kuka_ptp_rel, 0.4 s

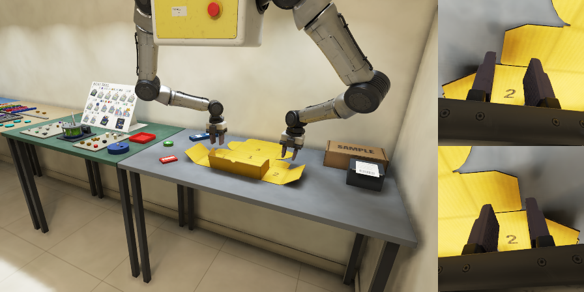R joints 15 44 -64 96 38 -62 53, 315 -244 54, 0 8 -100, -4 -100 -8, 36. L joints 15 28 -63 92 30 -72 54, 327 119 53, 0 -9 -100, -3 -100 9, 36. Torso joints 582. Base. Camera -758 -396 503, 84 39 -37, 43 -90 2

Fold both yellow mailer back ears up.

R: PTP_REL {A1 -0.64, A2 -1.84, A3 -0.33, A4 -4.25, A5 -0.90, A6 3.10, A7 -1.48}
L: PTP_REL {A1 -0.28, A2 -1.45, A3 -0.33, A4 -4.51, A5 -0.43, A6 3.15, A7 -1.57}
